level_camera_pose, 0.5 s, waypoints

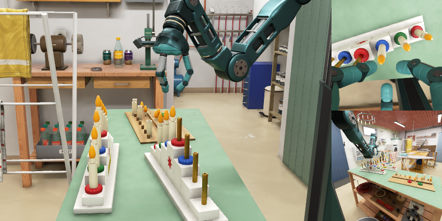R 15 206 1056, -1 100 2, 51 -2 86, 33, tips 0 -25 152, 21 12 152, -22 13 152. Base. Camera 479, 0 25 97, 100 -1 0
R504552514499600502551498586033t500500500i500500500m500500500 B500500500

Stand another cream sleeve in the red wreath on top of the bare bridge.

R493553535500600503551498586036t500498501i501501500m499501500
